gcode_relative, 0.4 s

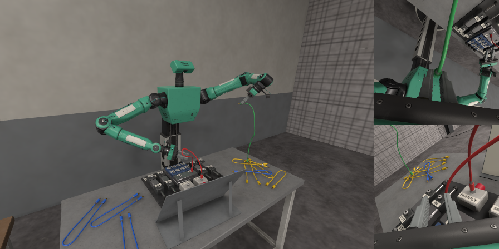R 464 -197 166, 55 79 -29, 76 -61 -23, 28. L 524 251 503, -55 -32 -77, 51 -86 0, 13. Base. Camera 1347 -788 706, -79 53 -29, 56 83 1

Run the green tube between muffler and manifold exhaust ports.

T2 G91 G1 X-51.9 Y-49.6 Z9.5 A1.6 B-2.4 C-0.9 S0.0
